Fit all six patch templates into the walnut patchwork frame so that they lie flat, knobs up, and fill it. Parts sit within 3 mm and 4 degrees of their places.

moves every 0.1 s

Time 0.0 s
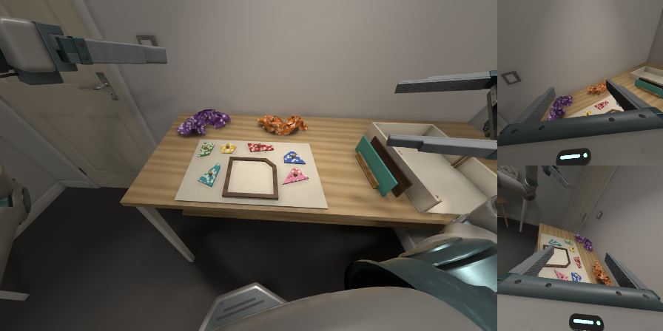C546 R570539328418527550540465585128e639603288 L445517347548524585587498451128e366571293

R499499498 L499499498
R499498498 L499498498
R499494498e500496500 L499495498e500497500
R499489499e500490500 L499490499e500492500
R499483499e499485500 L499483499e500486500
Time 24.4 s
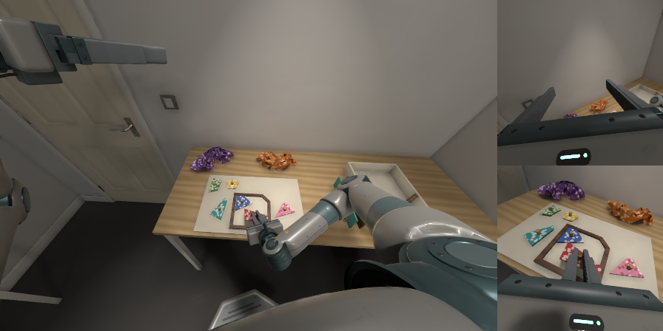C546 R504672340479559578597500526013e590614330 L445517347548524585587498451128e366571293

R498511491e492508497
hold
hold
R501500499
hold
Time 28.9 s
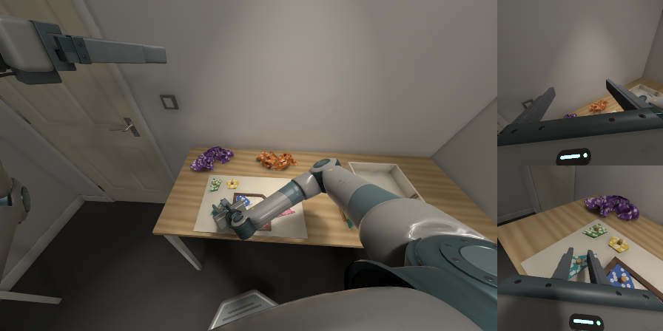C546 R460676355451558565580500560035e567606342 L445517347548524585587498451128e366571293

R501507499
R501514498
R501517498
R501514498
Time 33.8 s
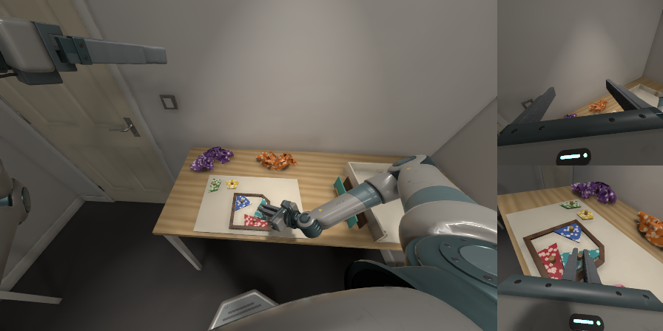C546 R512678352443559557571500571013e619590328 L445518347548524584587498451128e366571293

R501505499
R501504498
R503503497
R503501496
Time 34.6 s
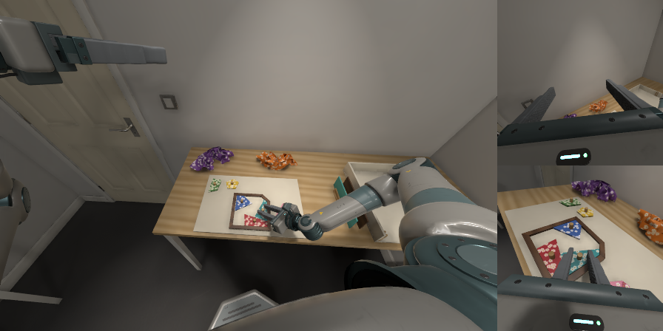C546 R513680351443558558571500571034e619591327 L445518347548524585587498451128e366571293

hold
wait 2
R500491499
R502483499
R515477500500497500500
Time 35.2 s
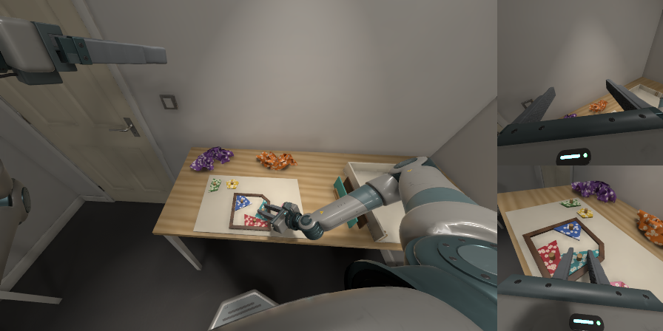C546 R514678351443558558571500571034e620590327 L445518347548524584587498451128e366571292

R529477502500494500500
R543483503500490500500
R549491503500489500500e542463470
R551498503499488499500
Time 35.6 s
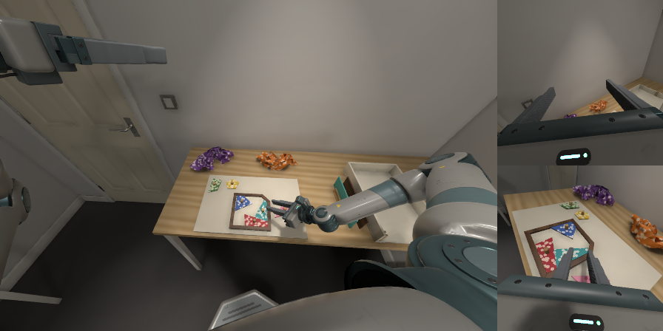C546 R525672352438558552564500577034e633579319 L445517347548524584587498451128e366571293

R548503503499489499500
R539508502499491499500
R527512501500494499500
R515510500
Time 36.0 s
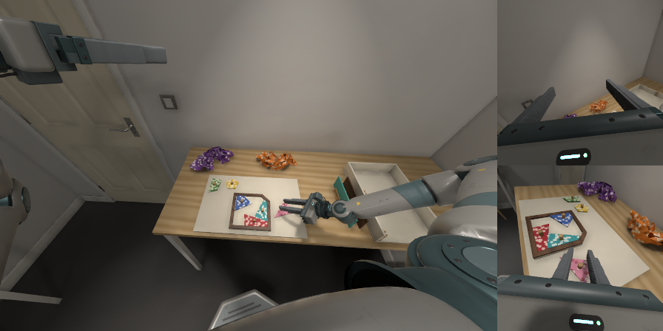C546 R538674354433559545556500583034e641573310 L445517347548524584587498451128e366571293

hold
R501501499
hold
hold
R499507498
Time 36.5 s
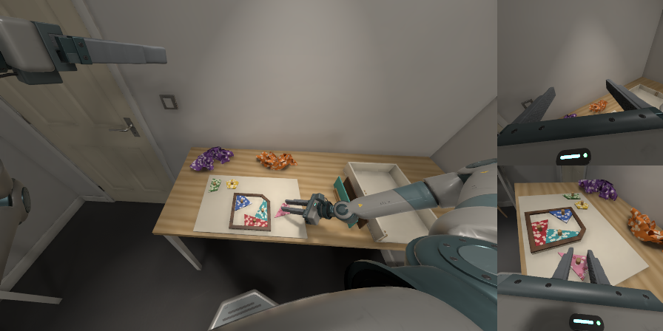C546 R541676354433559544555500584034e642573309 L445517347548524584587498451128e366571293

R499514498499499500500
R499517499
R500514499
R500509499
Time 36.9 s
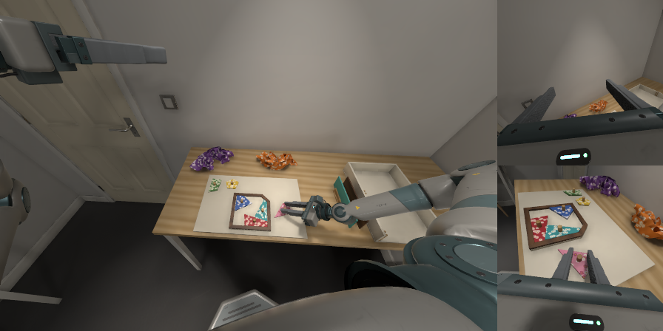C546 R540680354432560543554501584034e640576310 L445517347548524584587498451128e366571293

hold
hold
R500499499500500500475
hold
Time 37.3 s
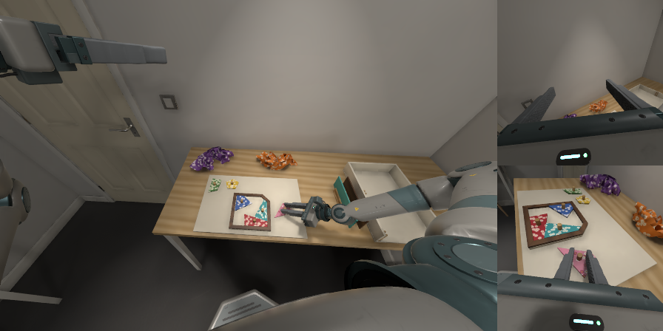C546 R540682354432560543554501584014e640577310 L445517347548524585587498451128e366571293

hold
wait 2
R499499499501500500490
hold
hold
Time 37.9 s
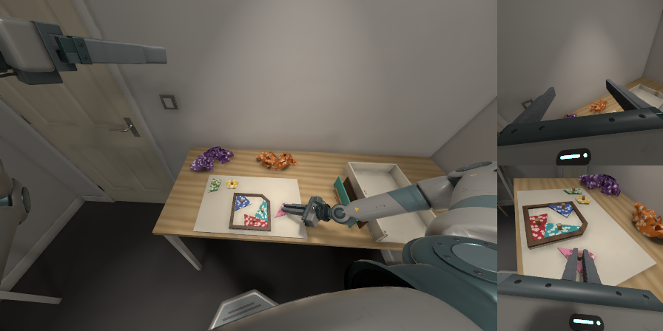C546 R541682354432560543554501584013e640577310 L445517347548524584587498451128e366571293

hold
hold
R499490499500501500500
R497480499500502500500
R491468502500507500500
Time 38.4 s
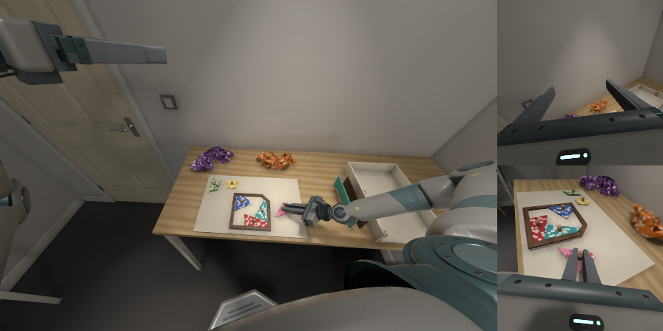C546 R540680354433559544555500584013e641576309 L445517347548524584587498451128e366571293

R484462505499512500500
R479469508499518500500
R476481509498521500500e478506528
R475492509498522501500e469518532
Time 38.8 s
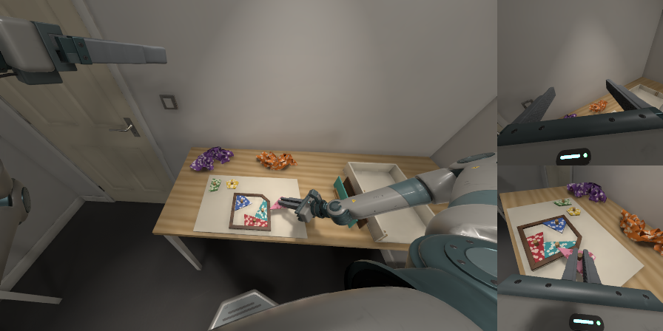C545 R534670357441560554568502573013e638573314 L445517347548524585587498451128e366571293

R474497509498523501500
R474499509499523501500
R474499508499523500500
R474499508499523501500
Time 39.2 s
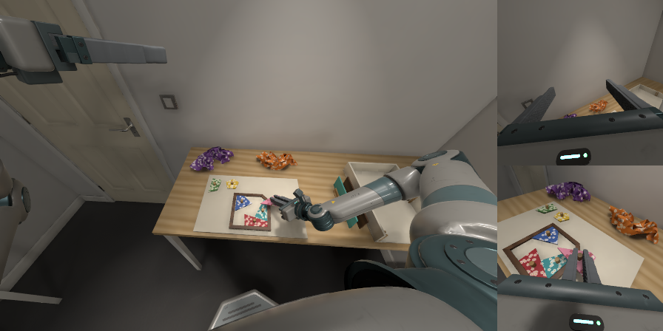C546 R526669360456560566585504553013e626582325 L445517347548524585587498451128e366571293

R474499509499524501500
R474499509499524501500
R474499509499524501500
R474500508499523501500
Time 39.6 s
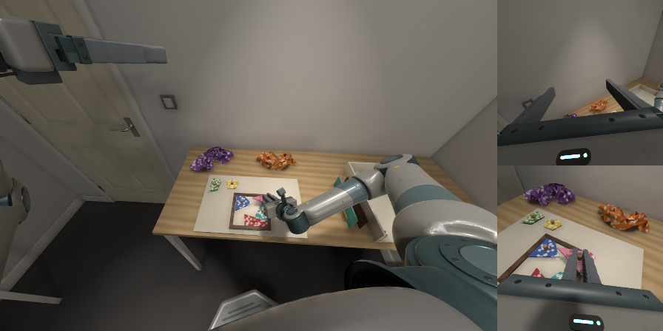C546 R517669363474561575596506528013e610594333 L445517347548524585587498451128e366571293

R474500508500523501500e441530517
R476503507500522501500
R479505507500519501500
R485509504500514501500
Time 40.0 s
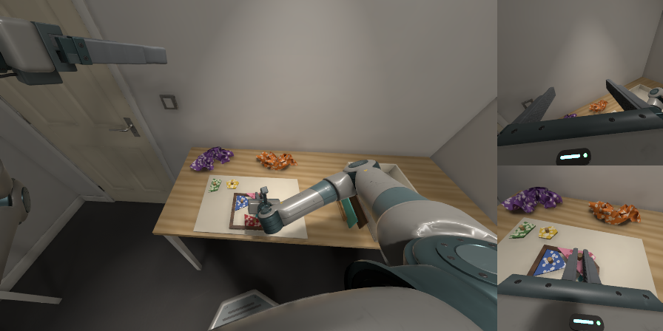C546 R509670366493562579600507503013e591604337 L445518347548524585587498451128e366571292

R490511502500509501500
R495509500
R498505499500502500500
hold
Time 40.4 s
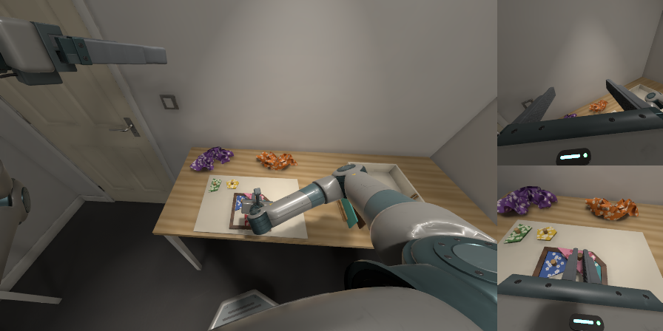C546 R507674367499562579600508495013e585608337 L445518347548524585587498451128e366571292

hold
hold
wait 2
R501503499
R501507499499500501500
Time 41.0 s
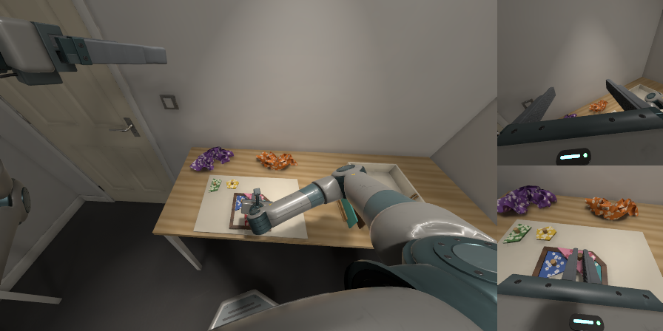C546 R507674367500562579600508495013e585608337 L445518347548524585587498451128e366571292

R501509499
R500508499
R500507499
R500506499
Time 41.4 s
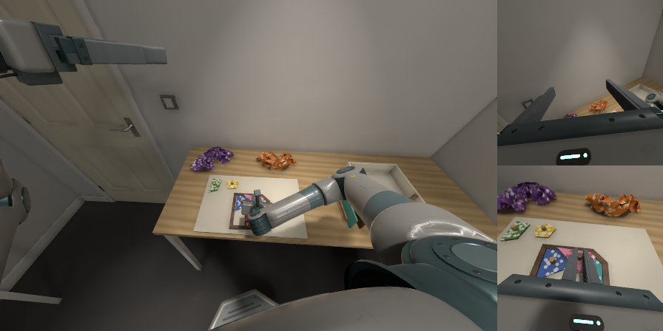C546 R507677367499562578599508494013e585609336 L445518347548524585587498451128e366571292

R502504500
R503502501
R503502501500500499500
R502502500
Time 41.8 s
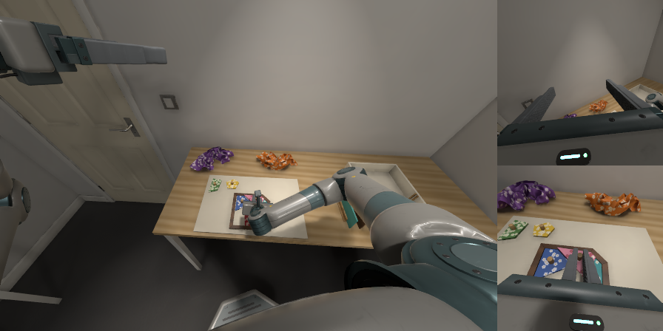C546 R507679367499562578600508495013e586609336 L445518347548524585587498451128e366571292

R500502499501500497500
R500502499502500496500
R500503499502500495500
R500502499502500495500
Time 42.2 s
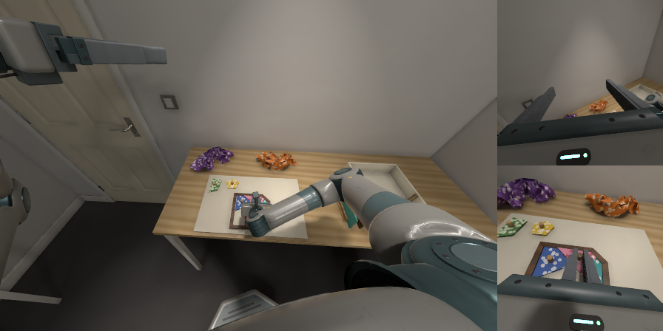C546 R507680367502561579600504495013e583610336 L445518347548524585587498451128e366571293

R500501499
R500500499501500498522
hold
hold
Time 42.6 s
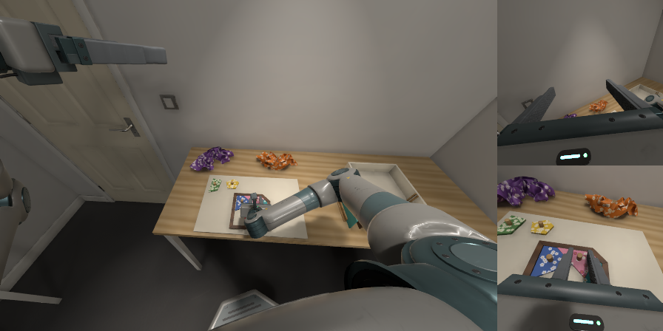C546 R507680367504560580600501495035e582611336 L445518347548524585587498451128e366571292

hold
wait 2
R500490500500501500500
R497481502500502500500
R486476512500507500500
